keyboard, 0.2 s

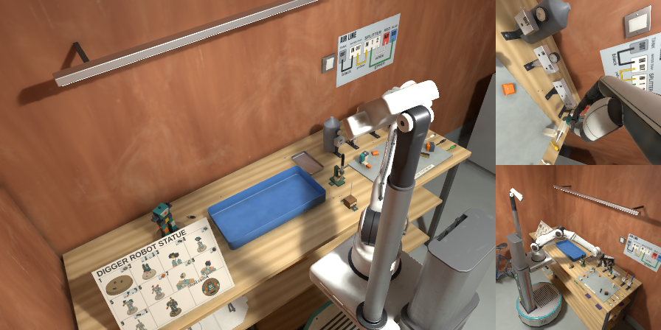R 602 1057 1491, 47 83 31, -57 1 82, 7, tips 21 47 176, 22 86 178, 9 64 89, -14 60 80, -31 59 72. Base. Camera 1251, -8 65 75, 99 12 0

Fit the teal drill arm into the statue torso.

> a59 r19 s25 q1 x7
